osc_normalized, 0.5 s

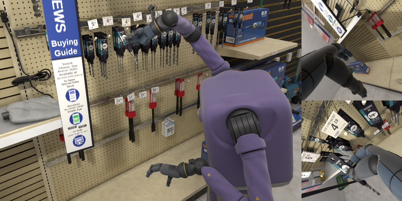R 593 11 1337, 79 60 -14, 36 -63 -68, 0, tips 17 34 105, 26 47 106, 7 47 106. L 433 248 777, 51 0 -86, -86 1 -51, 83, tips 17 11 104, 26 -92 107, 7 -92 107. Camera 336 1144 1613, 12 -89 -45, -99 -13 -2

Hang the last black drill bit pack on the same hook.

[-0.357, -0.525, 0.039, -0.002, 0.013, 0.000, 0.99, 0.000, 0.000, 0.000, 0.000, 0.000, 0.000, 0.000, 0.000, 0.000, -0.001, -0.002, 0.001, 0.000, 0.000, 0.000, -1.00, 0.000, 0.000, 0.000, 0.000, 0.000, 0.000, 0.000, 0.000, 0.000]
